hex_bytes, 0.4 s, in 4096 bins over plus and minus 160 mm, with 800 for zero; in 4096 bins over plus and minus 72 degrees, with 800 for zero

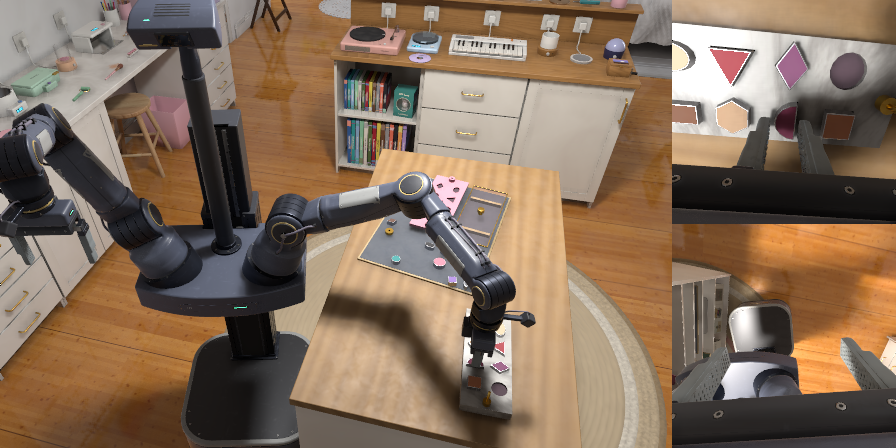R -534 699 737, 0 100 0, -100 0 -2, 110. L 312 1047 755, 0 100 0, -23 0 -97, 27. Base. Camera 1983, -1 65 76, 100 1 0

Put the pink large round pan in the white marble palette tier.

7FD8017FF8008008000006DE4617387FF81980E9D7800800800
